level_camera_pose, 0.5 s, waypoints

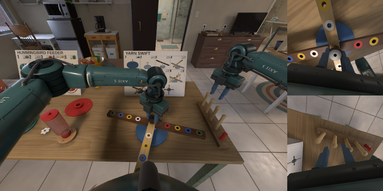R 368 343 420, 0 100 1, 47 1 -88, 36. L 40 390 307, 0 100 0, 74 0 -67, 31. Base. Camera 1354, 0 64 77, 100 0 0
R592586355500600501547501412036 L510598327500600500574500433031 B500500500

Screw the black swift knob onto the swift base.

R592586355499600501547501412036 L510598327500600500538500408000
